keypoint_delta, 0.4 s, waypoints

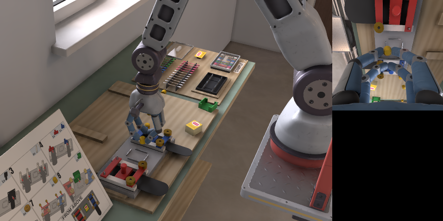R -10 779 1028, 0 100 0, -93 0 36, 13, tips 19 -14 146, 18 15 146, -18 6 144, -18 -6 144. Camera 899, 4 56 83, 100 -6 0

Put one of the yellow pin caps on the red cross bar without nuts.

R426511442488500509509500490t500508497i500489496m500494498r500505498
